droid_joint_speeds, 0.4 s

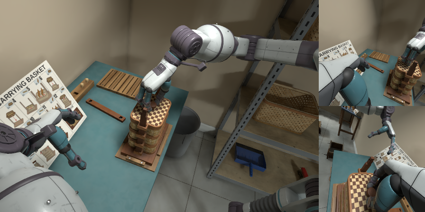R joints 58 51 -48 119 65 -70 5, 598 -129 229, -1 -1 -100, 63 77 -1, 20, tips 19 38 153, 34 80 154, 8 77 153. L joints 75 39 -57 73 110 -75 -17, 742 133 256, -47 -36 -81, -61 79 0, 119, tips 21 26 145, 30 -142 146, 5 -143 148. Torso joints 542. Base. Camera 487 456 795, 10 -71 -69, -95 -28 15

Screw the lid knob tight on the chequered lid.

[-0.11, -0.27, -0.02, 0.30, -1.21, -0.89, 1.90, 0.96, 0.000, 0.000, 0.000, 0.000, 0.000, 0.000, 0.000, 0.000, 0.000, 0.00, 0.00, 0.00, 0.00, 0.00, 0.00, 0.00, 0.00, 0.000, 0.000, 0.000, 0.000, 0.000, 0.000, 0.000, 0.000, 0.000, 0.000, 0.000, 0.000, 0.000]
